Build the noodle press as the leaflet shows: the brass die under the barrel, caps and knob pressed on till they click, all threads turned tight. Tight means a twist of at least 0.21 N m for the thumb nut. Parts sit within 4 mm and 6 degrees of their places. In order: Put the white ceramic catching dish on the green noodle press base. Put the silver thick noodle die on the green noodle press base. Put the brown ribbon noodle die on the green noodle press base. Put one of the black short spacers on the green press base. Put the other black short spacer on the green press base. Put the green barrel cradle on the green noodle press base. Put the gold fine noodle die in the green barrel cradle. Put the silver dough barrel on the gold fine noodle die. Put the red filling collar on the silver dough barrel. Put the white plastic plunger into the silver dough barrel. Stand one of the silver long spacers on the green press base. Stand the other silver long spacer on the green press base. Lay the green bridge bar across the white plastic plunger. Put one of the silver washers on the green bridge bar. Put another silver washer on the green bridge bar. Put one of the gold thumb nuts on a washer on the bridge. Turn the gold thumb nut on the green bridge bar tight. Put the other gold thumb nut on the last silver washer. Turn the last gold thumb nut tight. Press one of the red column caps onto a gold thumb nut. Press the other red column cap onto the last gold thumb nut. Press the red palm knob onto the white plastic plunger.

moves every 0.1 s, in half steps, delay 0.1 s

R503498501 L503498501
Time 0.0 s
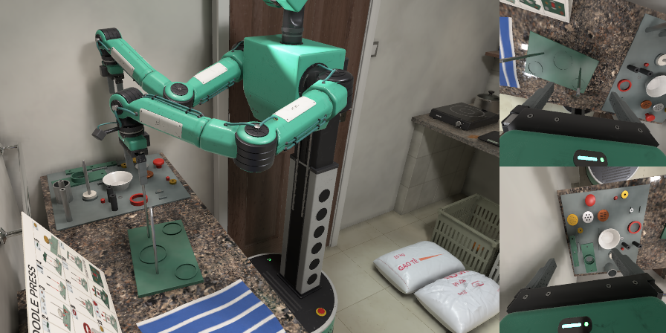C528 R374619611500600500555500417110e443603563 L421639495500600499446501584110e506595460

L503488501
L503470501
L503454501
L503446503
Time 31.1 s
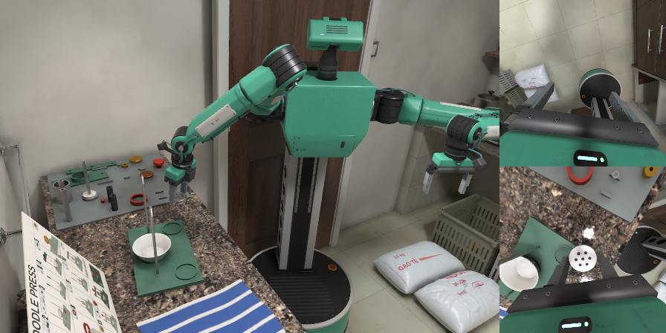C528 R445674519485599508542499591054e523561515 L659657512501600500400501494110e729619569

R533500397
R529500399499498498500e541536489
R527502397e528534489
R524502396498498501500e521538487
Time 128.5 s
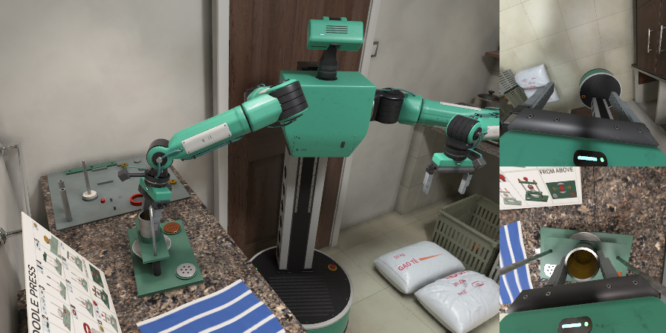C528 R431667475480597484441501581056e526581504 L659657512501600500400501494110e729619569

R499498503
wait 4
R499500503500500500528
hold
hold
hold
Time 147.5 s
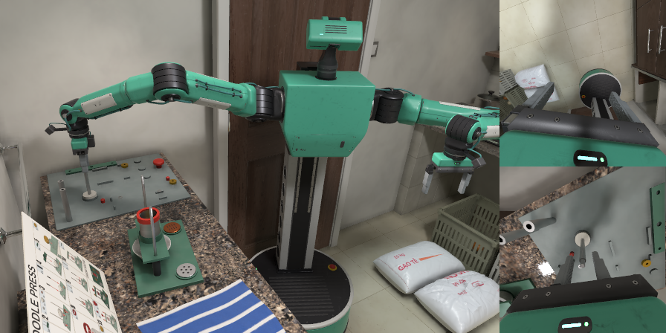C528 R357669554500600500470500595038e441580535 L659656512501600500400501494110e729619569

R501514502
hold
hold
hold
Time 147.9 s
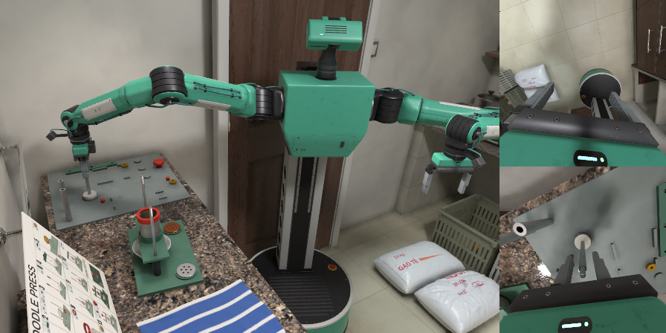C528 R357673554500600500470500595038e440582535 L659656512501600500400501494110e729619569

R499496503500500500462
R496496501
hold
R501498502
hold
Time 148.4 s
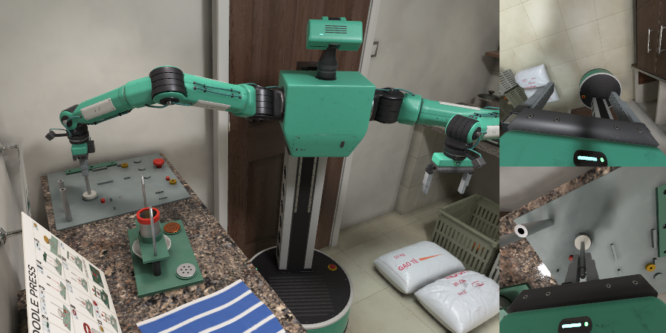C528 R356673554500600500470500595011e440582535 L659656512501600500400501494110e729619569

hold
R501480502
R501460497
R507446483
R513442462
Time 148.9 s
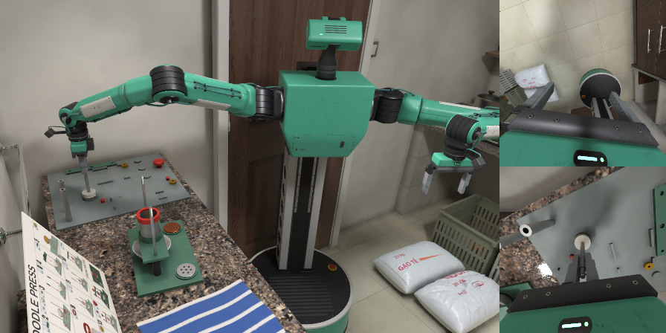C528 R356669553500600500470500595011e440581535 L659656512501600500400501494110e729619569

R520446437
R525452419500498500500
R529456411
R532456415500498500500
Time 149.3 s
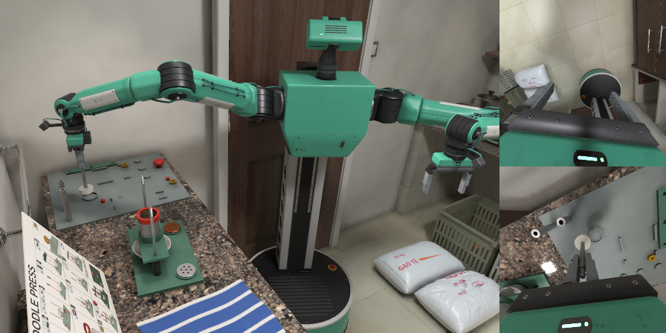C528 R360658540500600500470500595011e448577530 L659656512501600500400501494110e729619569

R535454418
R541454418498498501500
R548456420
R553458423500498500500
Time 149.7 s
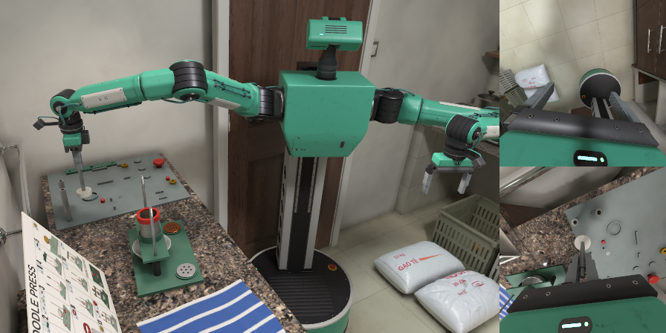C528 R367648521500600500468500595011e458574523 L659656512501600500400501494110e729619569

R558458425
R562458430499498498500
R567458433e559482481
R570458436e562480485
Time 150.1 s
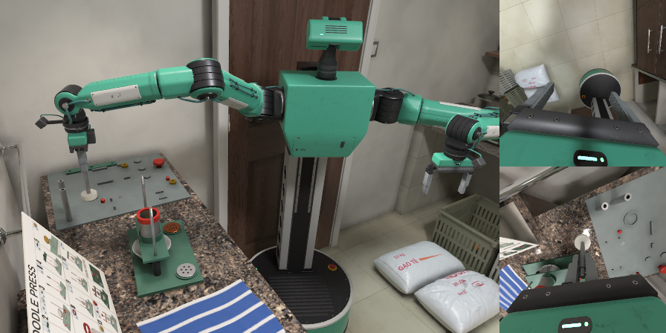C528 R380640505500600500467500594011e471571517 L659656512501600500400501494110e729619569

R574458443500498500500
R578458446
R581458451500498500500
R582458455
